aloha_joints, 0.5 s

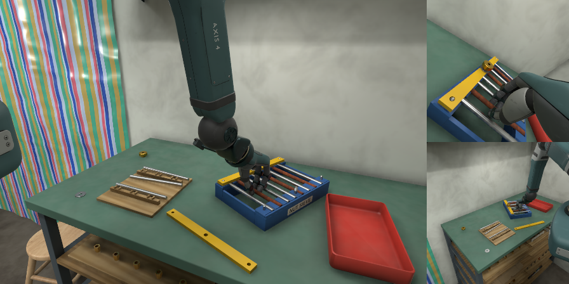R joints 45 62 107 -33 3, 471 -382 45, 11 -6 -99, 67 -73 12, 5, tips 15 38 125, 24 57 126, 7 58 125. Torso joints 765. Base. Camera -112 -331 393, 93 8 -36, 9 -100 0
[0.780, 1.075, 1.869, -0.574, 0.059, 0.05, 0.015, 0.038, 0.125, 0.024, 0.057, 0.126, 0.007, 0.058, 0.125, 0.765, 0.000, 0.000, 0.000]

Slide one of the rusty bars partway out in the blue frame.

[0.781, 1.056, 1.881, -0.566, 0.058, 0.00, 0.018, 0.064, 0.113, 0.021, 0.044, 0.120, 0.006, 0.046, 0.119, 0.765, 0.000, 0.000, -0.001]
